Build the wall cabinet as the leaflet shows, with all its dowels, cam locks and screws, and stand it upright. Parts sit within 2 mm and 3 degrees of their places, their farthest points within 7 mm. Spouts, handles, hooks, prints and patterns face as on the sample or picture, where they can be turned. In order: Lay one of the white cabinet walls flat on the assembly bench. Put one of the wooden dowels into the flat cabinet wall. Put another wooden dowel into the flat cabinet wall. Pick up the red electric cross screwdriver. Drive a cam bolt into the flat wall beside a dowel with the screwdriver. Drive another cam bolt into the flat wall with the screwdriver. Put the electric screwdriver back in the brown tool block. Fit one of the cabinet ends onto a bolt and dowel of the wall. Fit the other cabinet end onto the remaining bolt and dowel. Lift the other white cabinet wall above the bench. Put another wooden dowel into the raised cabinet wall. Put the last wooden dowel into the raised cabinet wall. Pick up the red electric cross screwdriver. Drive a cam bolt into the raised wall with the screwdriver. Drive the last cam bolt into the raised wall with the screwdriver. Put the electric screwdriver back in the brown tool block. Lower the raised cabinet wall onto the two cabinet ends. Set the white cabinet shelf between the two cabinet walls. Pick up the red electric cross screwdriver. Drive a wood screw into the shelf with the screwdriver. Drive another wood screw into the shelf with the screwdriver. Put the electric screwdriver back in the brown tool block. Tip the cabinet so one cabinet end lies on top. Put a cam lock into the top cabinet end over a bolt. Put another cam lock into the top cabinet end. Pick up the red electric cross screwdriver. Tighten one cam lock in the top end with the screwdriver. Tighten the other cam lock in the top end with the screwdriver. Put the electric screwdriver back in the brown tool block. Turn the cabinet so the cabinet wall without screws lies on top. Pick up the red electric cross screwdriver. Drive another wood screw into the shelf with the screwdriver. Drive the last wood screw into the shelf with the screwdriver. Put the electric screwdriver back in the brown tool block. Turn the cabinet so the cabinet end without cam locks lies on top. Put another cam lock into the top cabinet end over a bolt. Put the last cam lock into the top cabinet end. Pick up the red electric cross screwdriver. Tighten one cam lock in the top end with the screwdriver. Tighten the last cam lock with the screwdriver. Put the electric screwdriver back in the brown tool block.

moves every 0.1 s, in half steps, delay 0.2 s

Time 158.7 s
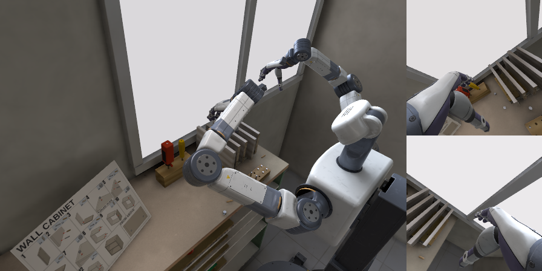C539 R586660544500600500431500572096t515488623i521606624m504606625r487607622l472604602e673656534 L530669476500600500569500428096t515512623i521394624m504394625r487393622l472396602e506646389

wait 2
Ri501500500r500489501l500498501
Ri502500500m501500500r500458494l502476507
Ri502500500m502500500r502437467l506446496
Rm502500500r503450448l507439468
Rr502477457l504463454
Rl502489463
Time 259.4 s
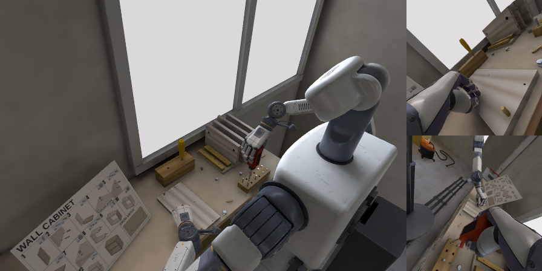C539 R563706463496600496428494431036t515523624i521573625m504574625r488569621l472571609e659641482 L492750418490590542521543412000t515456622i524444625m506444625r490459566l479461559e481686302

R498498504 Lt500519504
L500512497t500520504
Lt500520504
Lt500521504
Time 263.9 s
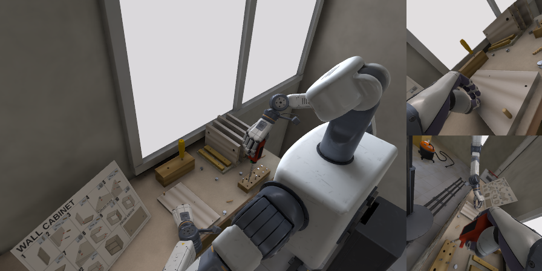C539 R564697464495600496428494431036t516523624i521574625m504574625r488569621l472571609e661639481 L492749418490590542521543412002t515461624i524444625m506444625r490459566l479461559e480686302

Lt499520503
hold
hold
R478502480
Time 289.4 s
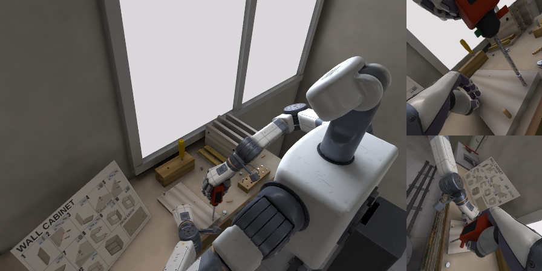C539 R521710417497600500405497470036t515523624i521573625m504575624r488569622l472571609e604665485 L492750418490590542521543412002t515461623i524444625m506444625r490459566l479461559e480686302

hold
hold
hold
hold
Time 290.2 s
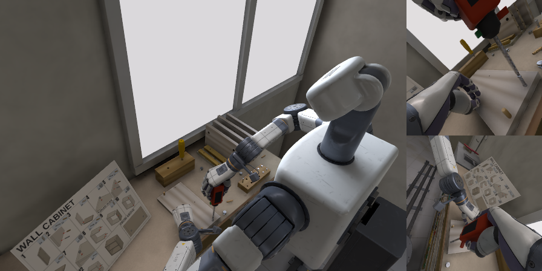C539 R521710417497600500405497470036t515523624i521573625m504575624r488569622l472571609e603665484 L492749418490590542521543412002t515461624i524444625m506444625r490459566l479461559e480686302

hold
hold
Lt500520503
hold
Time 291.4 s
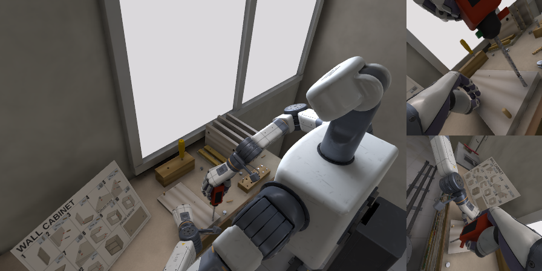C539 R522710417497600500405497470036t515523624i521573625m504575624r488569622l472571609e604665484 L492749418490590542521543412001t515461624i524444625m506444625r490459566l479461559e480686302

Lt499520503
hold
R499520506
Rt508533488m500486497 Lt499520504
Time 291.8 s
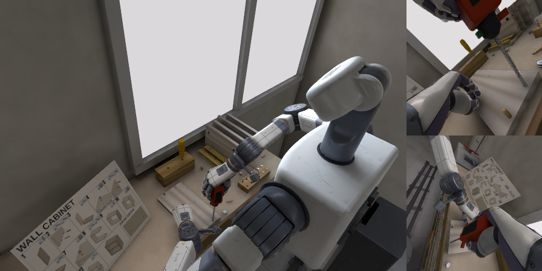C539 R522711417497600500405497470036t512523624i521573625m504575625r488569622l472571609e604665484 L492749418490590542521543412002t515461623i524444625m506444625r490459566l479461559e480686302

hold
hold
hold
Rt509533488
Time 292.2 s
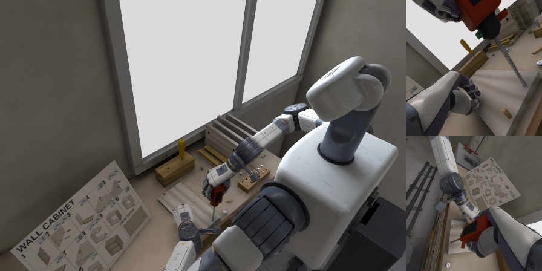C539 R521711417497600499405497470036t512523624i521573625m504576625r488569622l472571609e604665484 L492749418490590542521544413002t515461624i524444625m506444625r490459566l479461559e480686302

hold
hold
Rt510533488
R501520504
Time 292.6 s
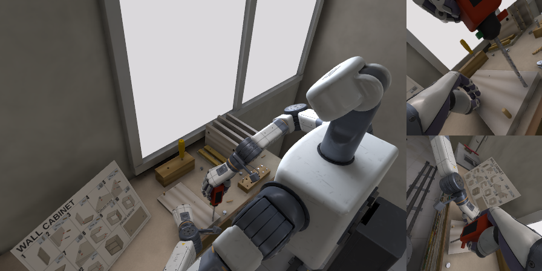C539 R521711417497600499405497470036t512523624i521573625m504576625r488569622l472571609e604665484 L492749418490590542521544413002t515461624i524444625m506444625r490459566l479461559e480686302

hold
Rt511534488
Rt506533488m500487497
hold
hold
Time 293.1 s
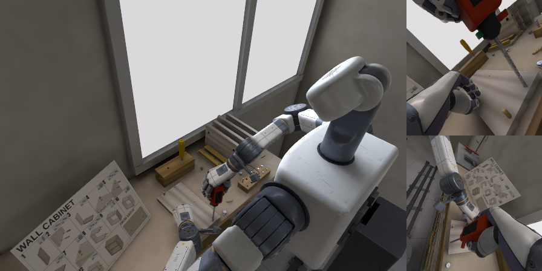C539 R521711417496600500405496470036t512523624i521573625m504576625r488569622l472571609e604665484 L492749418490590542521544413002t515461624i524444625m506444625r490459566l479461559e480686302

R499514506500502497500
R498508504
R498504504502502499500
R498500501
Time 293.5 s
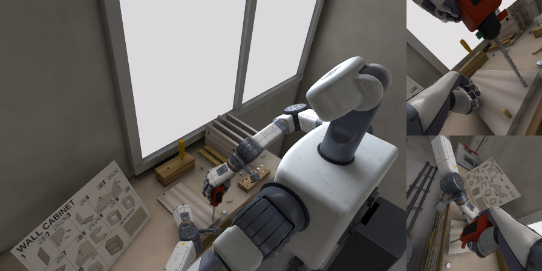C539 R522711416496600499405496470036t511523624i521573625m505576625r488569622l472571609e604665484 L492749418490590542521544413002t515461624i524444625m506444625r490459566l479461559e480686302

R498496501500500500500
R498492501
R498484501
R497476500
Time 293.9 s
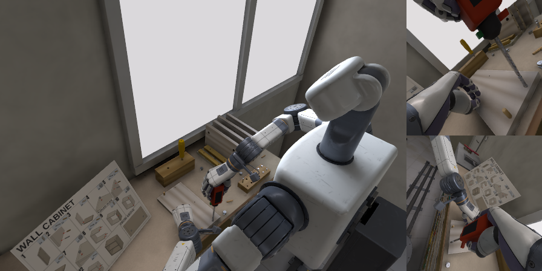C539 R522710417497600499405497470036t513523624i521573625m504575625r488569622l472571609e604665485 L492749418490590542521543412002t515461624i524444625m506444625r490459566l479461559e480686302

R496470501
R496470501
R497480500
hold
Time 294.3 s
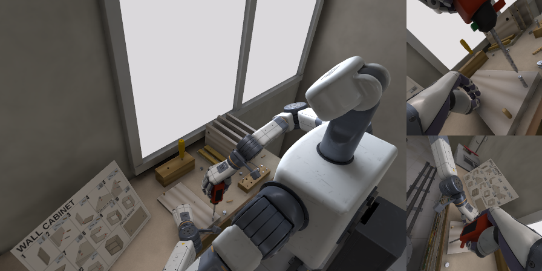C539 R522706417496600499405496470036t514523624i521573625m504575625r488569621l472571609e603664485 L492749418490590542521543412002t515461624i524444625m506444625r490459566l479461559e480686302

Lt499519503
hold
hold
R515496527500490500500t503533488
R532494551500478500500
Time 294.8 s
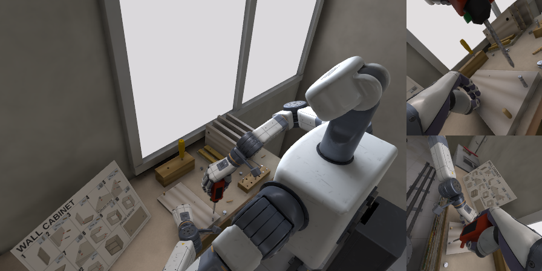C539 R521704417497600499405497470036t514523624i521573625m504575625r488569621l472571609e603662486 L492749418490590542521543412002t515461624i524444625m506444625r490459566l479461559e480686302

R548492577502468499500
R556490583502464499500e598430527
R557488590500462500500e601432518
R556488589499462498500e593440508
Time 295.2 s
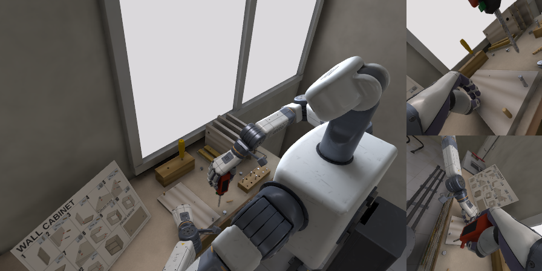C539 R528703427497600500411497455036t513523624i521573625m504575625r488569621l472571609e613656489 L492749418490590542521543412002t515461624i524444625m506444625r490459566l479461559e480686302

R556488589499460498500
R557488588499460498500
R557488588500460500500
R557488588502460499500
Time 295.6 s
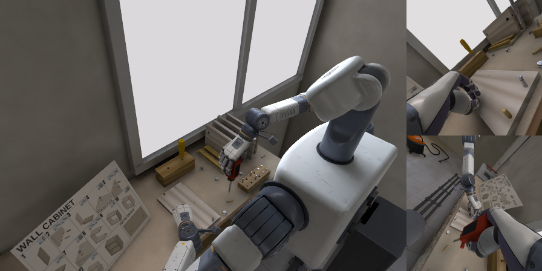C539 R540701444497600499425497434036t513523624i521573625m504575625r488569621l472571609e631645491 L492749418490590542521543412002t515461624i524444625m506444625r490459566l479461559e480686302

R556488586502460499500
R555490582500462497500
R543500563499470498500
R526510544500480497500 Lt499518504
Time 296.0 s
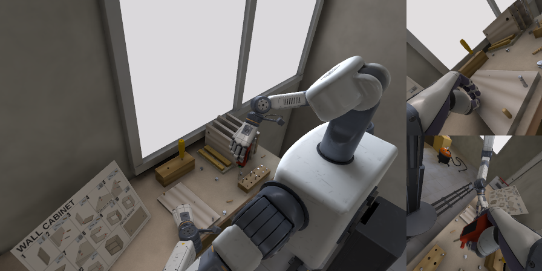C539 R552698461497600499445497417036t513523624i521573625m504575625r488569621l472571609e642641489 L492749418490590542521543412002t515461624i524444625m506444625r490459566l479461559e480686302

R512512521500490497500
hold
R498500501t502533488 Lt499518503
hold
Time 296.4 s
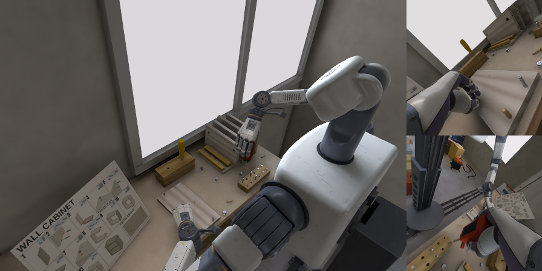C539 R557700468498600498455497411036t513523624i521573625m504575625r488569621l472571609e645641488 L492749418490590542521543412001t515461624i524444625m506444625r490459566l479461559e480686302

hold
R497508500 Lt499519503
R499518498
R499522498
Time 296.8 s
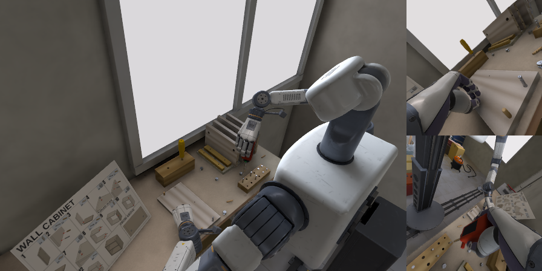C539 R557700468499600498455498411036t512523624i521573625m504575625r488569621l472571609e645641488 L492749418490590542521543412001t515460624i524444625m506444625r490459566l479461559e480686302

R498520501
R497514503e498498501
R497510503
R496506501
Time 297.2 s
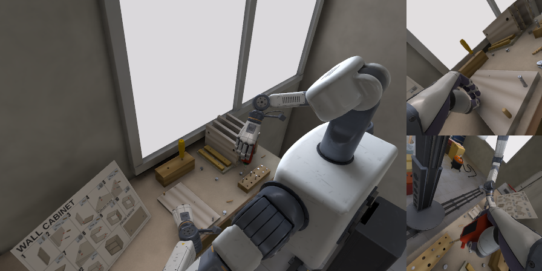C539 R557704468499600498455498411036t512523624i521573625m504575625r488569621l472571609e645642488 L492749418490590542521543412001t515461624i524444625m506444625r490459566l479461559e480686302

hold
R498502501 Lt499520503
hold
hold
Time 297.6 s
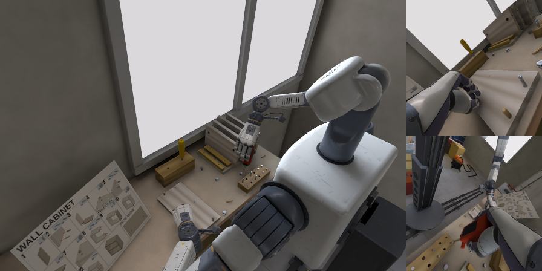C539 R557705468499600498455498411036t512523624i521573625m504575625r488569621l472571609e644642489 L492749418490590542521543412001t515461624i524444625m506444625r490459566l479461559e480686302

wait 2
R497500500
R497502500
R497504500
R497504503
R497504503
hold
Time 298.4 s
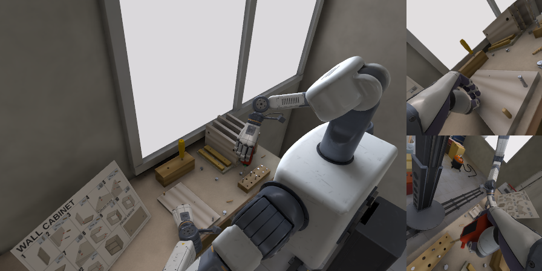C539 R557706467499600498455498411036t512523624i521573625m504575625r488569621l472571609e644642489 L492749418490590542521543412002t515461624i524444625m506444625r490459566l479461559e480686302

R498504501
R498506501
R500508503
hold
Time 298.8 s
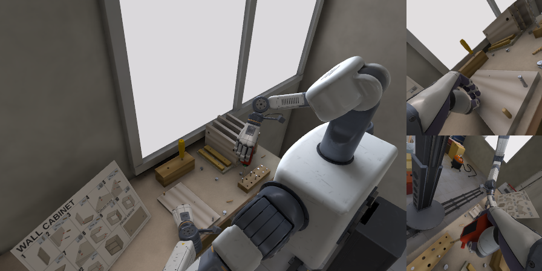C539 R557706468499600498455498411036t511523624i521573625m504575625r488569621l472571609e644643489 L492749418490590542521543412002t515461624i524444625m506444625r490459566l479461559e480686302

Lt498520503
hold
hold
hold
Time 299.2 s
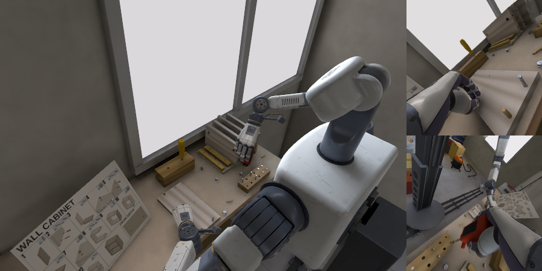C539 R557706468498600498456498410036t511523624i521573625m504575625r488569622l472571609e644643488 L492749418490590542521543412002t515461624i524444625m506444625r490459566l479461559e480686302

hold
R497502503 Lt499520503
R497500503500500500500
R497498503
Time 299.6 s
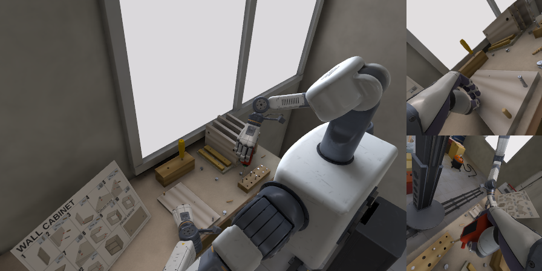C539 R557707468498600498455498410036t511523624i521573625m504575625r488569622l472571609e644643488 L492749418490590542521543412002t515461624i524444625m506444625r490459566l479461559e480686302

R497496500t505533489
R497492500
R497486500
R498482501
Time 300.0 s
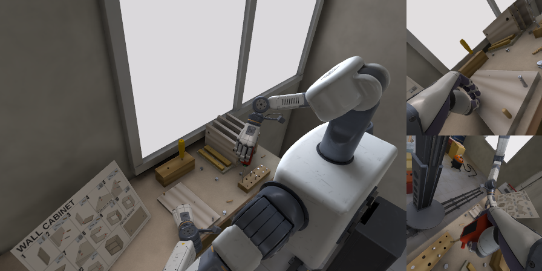C539 R557706468498600498456498410036t511523624i521573625m504575625r488569622l472571609e644643488 L492749418490590542521543412002t515461623i524444625m506444625r490459566l479461559e480686302

R498478501 Lt499519504
R498472501
R496466501
R496466501
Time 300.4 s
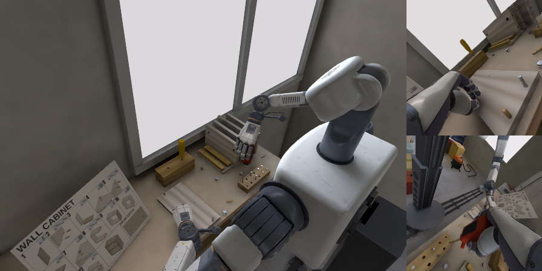C539 R557704468498600498455498411036t512523624i521573625m504575625r488569622l472571609e645642488 L492749418490590542521543412002t515461623i524444625m506444625r490459566l479461559e480686302

R497470500
R498480501
hold
hold
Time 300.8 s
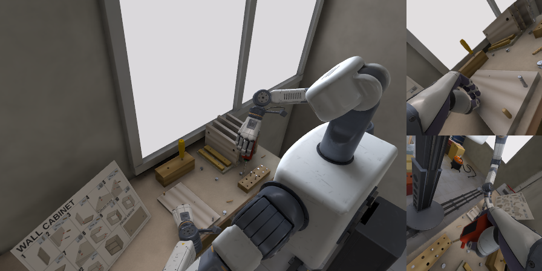C539 R557697468498600498456498410036t512523624i521573625m504575625r488569622l472571609e645640488 L492749418490590542521543412002t515461624i524444625m506444625r490459566l479461559e480686302

hold
R465502498500504500500
R431504495500508500500e443508516
R400506492500512500500e416512521
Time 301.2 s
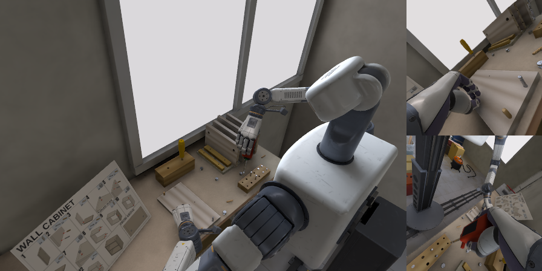C539 R557696468498600498455498410036t512523624i521573625m504575625r488569622l472571609e646640488 L492749418490590542521543412002t515461624i524444625m506444625r490459566l479461559e480686302

R387508490499514498500e406512518 Lt500519503
R382508489500514500500e399512514
R380506491500514500500
R382506489500514500500
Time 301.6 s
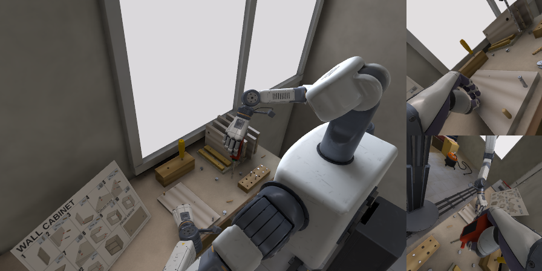C539 R541698466499600498449498414036t512523624i521573625m504575625r488569621l472571609e631642492 L492749418490590542521543412002t515461624i524444625m506444625r490459566l479461559e480686302

R382506489498516501500
R382506489500516503500
R383508491501514502500e398502484
R382508489501514502500 Lt499519503
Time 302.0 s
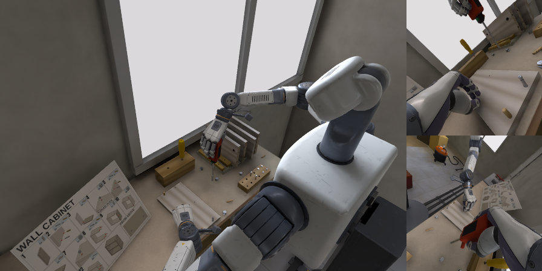C539 R518699464499600497441497419036t512523624i521573625m504575625r488569621l472571609e610645492 L492749418490590542521543412002t515461624i524444625m506444625r490459566l479461559e480686302

R380506491501514502500
R380506491501516502500
R389508491500514500500
R420520494500510500500
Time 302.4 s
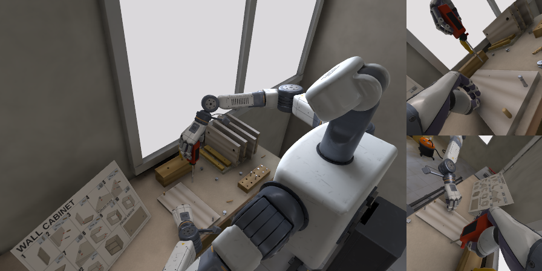C539 R495701462498600498433497425036t512523624i521573625m504575625r488569621l472571609e590646488 L492749418490590542521543412002t515461624i524444625m506444625r490459566l479461559e480686302

R452528498500506503500
R480524501 Lt498519504
hold
hold
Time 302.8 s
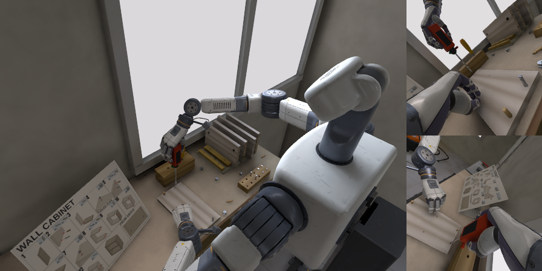C539 R479705460499600498428497431036t512523624i521573625m504575625r488569621l472571609e575648480 L492750418490590542521543412001t516461623i524444625m506444625r490459566l479461559e480686302

Rt503533488i500482496
hold
R500502503
R503504503e503496503
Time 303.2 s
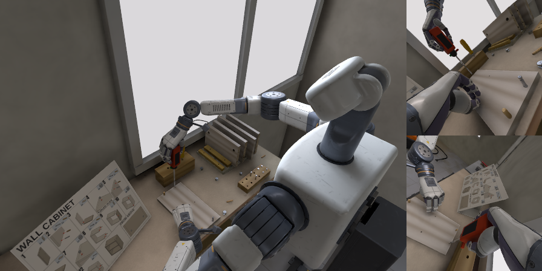C539 R478706460497600498428496431036t512523624i521573625m504575625r488569621l472571609e575649480 L492749418490590542521543412002t515461624i524444625m506444625r490459566l479461559e480686302

R504506505e501492504
R501506504e501498502 Lt498520503
hold
R497502500
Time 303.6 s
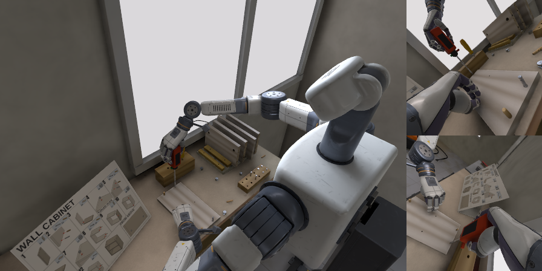C539 R479707460497600498428497431036t512523624i522573625m504575625r488569622l472571609e575649480 L492749418490590542521543412002t515461624i524444625m506444625r490459566l479461559e480686302

hold
hold
hold
hold
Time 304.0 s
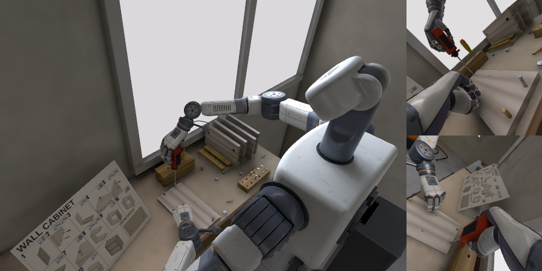C539 R479707461497600498428497431036t512523624i522573625m504575625r488569622l472571609e575649480 L492749418490590542521543412002t515461624i524444625m506444625r490459566l479461559e480686302

R497500503
R496502501
hold
R497502500
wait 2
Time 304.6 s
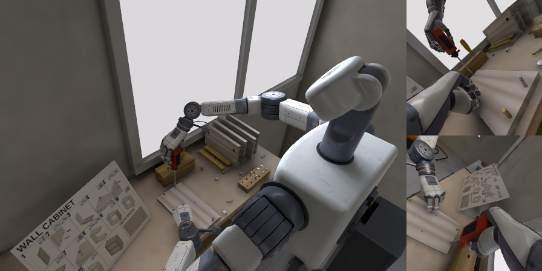C539 R479708460497600498428496431036t512523624i522573625m504575625r488569622l472571609e575649480 L492749418490590542521543412002t515461624i524444625m506444625r490459566l479461559e480686302

R498500501
R498502501
hold
hold
Lt499520503
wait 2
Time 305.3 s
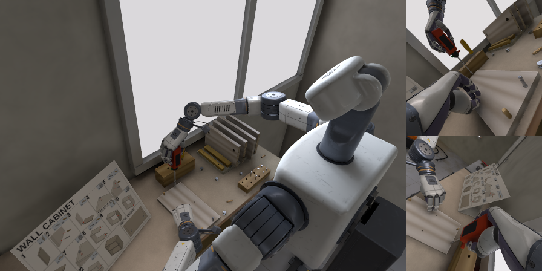C539 R479708461497600498428496431036t512523624i522573625m504575625r488569622l472571609e575650480 L492749418490590542521543412002t515461624i524444625m506444625r490459566l479461559e480686302

hold
R498502501
hold
hold
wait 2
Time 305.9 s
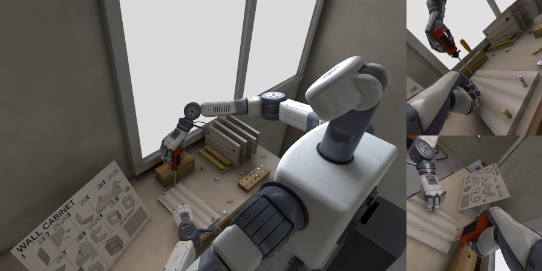C539 R479708461497600498428496431036t512523624i522573625m504575625r488569622l472571609e575650480 L492749418490590542521543412002t515461624i524444625m506444625r490459566l479461559e480686302

Lt499519503
R496500501500506500500
R497502500500514500500
R498502501502526499500
R498500501502534499500
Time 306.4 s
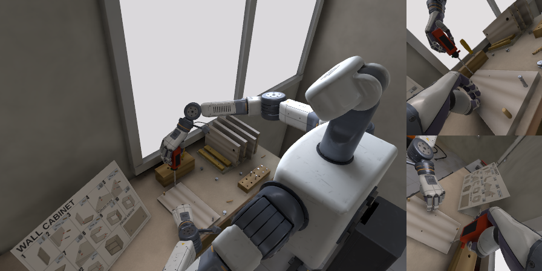C539 R478708461497600498426496433036t512523624i522573625m504575625r488569622l472571609e575650480 L492749418490590542521543412002t515461623i524444625m506444625r490459566l479461559e480686302

R498500501500540500500t505533488
R499500498498540501500e516476516
R499500498500540500500
R499500498500538500500
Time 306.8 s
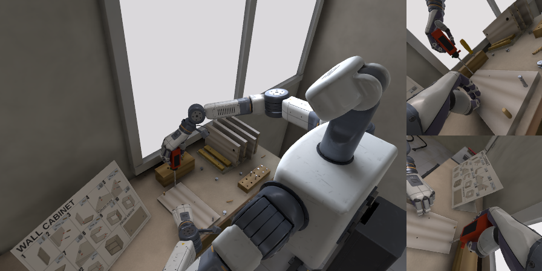C539 R478708460497600499413497451036t512523624i522573625m504575625r488569622l472571609e579648482 L492749418490590542521543412002t515461623i524444625m506444625r490459566l479461559e480686302

R497500500499526498500 Lt499519504
hold
hold
R498500501500500500500
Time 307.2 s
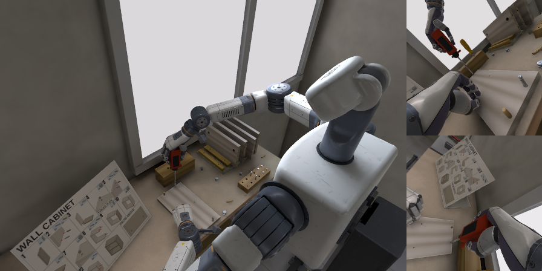C539 R479708460497600499404497471036t512523624i522573625m504575625r488569622l472571609e581643484 L492749418490590542521543412002t515461624i524444625m506444625r490459566l479461559e480686302

hold
hold
R497498503
R495498504500498500500
R497498505500486500500
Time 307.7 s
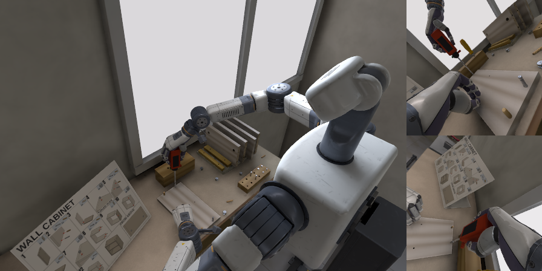C539 R479708460497600499404497471036t512523624i522573625m504575625r488569622l472571609e581643484 L492749418490590542521543412002t515461624i524444625m506444625r490459566l479461559e480686302

R497498505500470500500
R497498503500462500500
R497498503500458500500
R497498503500458500500
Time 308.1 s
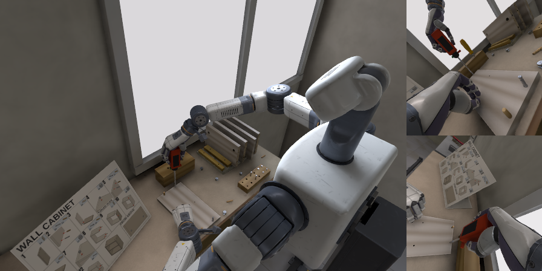C539 R478708461497600499407497462036t513523624i522573625m504575625r488569621l472571609e580645484 L492749418490590542521543412002t515461624i524444625m506444625r490459566l479461559e480686302

R497500503500462500500
R497504503502476499500
R498504501502492499500e490494498
R498504501502512499500
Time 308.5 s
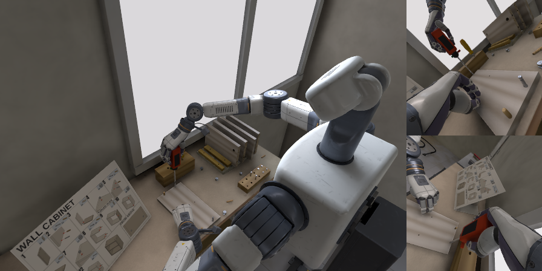C539 R478708461497600498421497439036t513523624i522573625m504575625r488569621l472571609e577649481 L492749418490590542521543412002t515461624i524444625m506444625r490459566l479461559e480686302

R498504501500530500500
R498504501500540500500 Lt498519503
R498504501500542500500t502533487
R498504501500540500500
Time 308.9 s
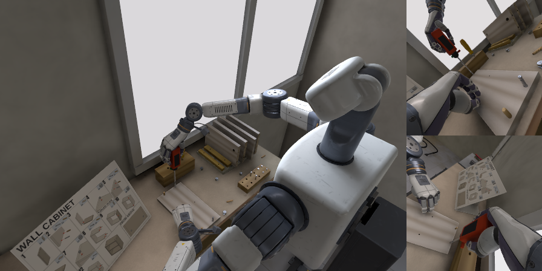C539 R478708461498600498418497442036t513523624i522573625m504575625r488569621l472571609e577647482 L492749418490590542521543412001t515461624i524444625m506444625r490459566l479461559e480686302

R497502500500538500500e508474509
R496500501500526500500 Lt499520503
hold
hold
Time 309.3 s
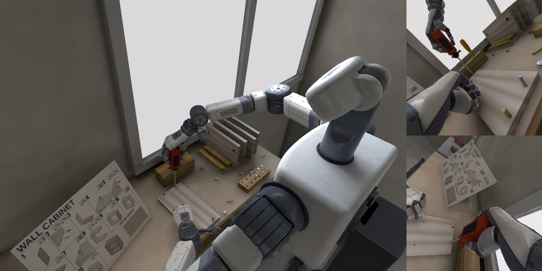C539 R478708460497600499406497467036t512523624i522573625m504575625r488569621l472571609e580643484 L492749418490590542521543412001t515461624i524444625m506444625r490459566l479461559e480686302

hold
R500498500
R502498499500498500500
R501498502500484500500
